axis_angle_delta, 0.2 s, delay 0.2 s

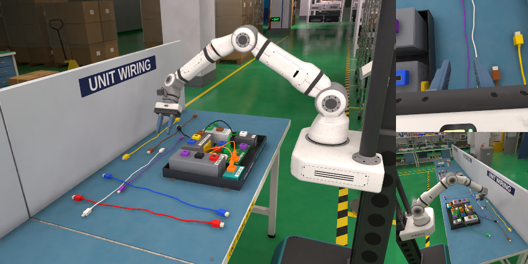R 711 162 119, -1 60 -80, 100 0 -1, 38. Base. Camera 25 1320 636, 38 -85 -37, -92 -40 -4

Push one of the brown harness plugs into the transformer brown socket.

position: 8.0 -5.0 -3.8; rotation: 1.00 0.01 0.00 16.6
